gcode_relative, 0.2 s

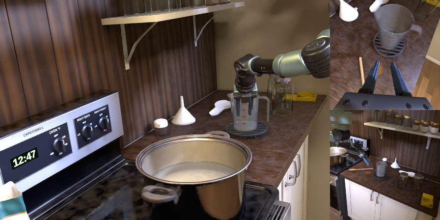R 301 -245 134, -19 -51 -84, -95 33 2, 32. Camera 867 960 564, -20 -94 -29, -97 24 -9

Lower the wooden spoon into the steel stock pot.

G91 G1 X38.2 Y5.3 Z-16.0 A4.8 B-1.6 C6.4 S29.4
